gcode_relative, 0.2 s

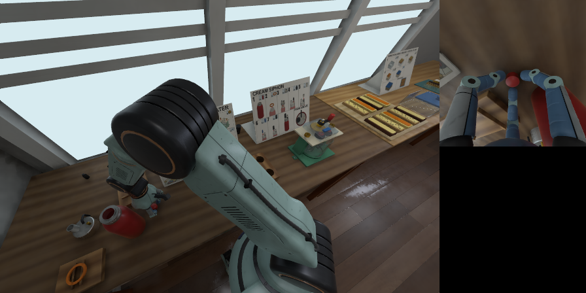R 350 347 19, 0 3 -100, -51 86 2, 32, tips 0 -23 147, 21 12 147, -21 12 147. Base. Head -25 50. Camera 38 177 666, 58 -27 -76, -42 -91 0

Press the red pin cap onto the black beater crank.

G91 G1 X0.0 Y0.0 Z0.0 A0.0 B0.0 C0.0 S6.9
M100 (thumb) 0.0 1.1 -0.4
M100 (index) -1.7 -1.3 0.0
M100 (middle) 1.9 -1.2 0.0
